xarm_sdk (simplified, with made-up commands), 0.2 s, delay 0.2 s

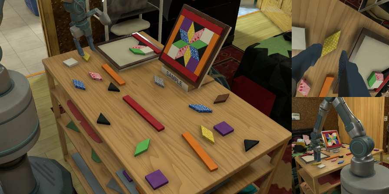R 542 -17 54, 23 -5 -97, 95 -19 24, 47. Base. Camera -348 -1160 840, 60 52 -61, 66 -75 2
arm.set_servo_cartesian([541.9, -17.2, 54.2, 166.3, 0.2, 78.9])
arm.set_gripper_position(442)
base.move(0.0, 0.0, 0.0)

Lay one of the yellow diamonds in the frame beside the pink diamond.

arm.set_servo_cartesian([537.5, -13.8, 51.9, 166.9, 0.0, 79.0])
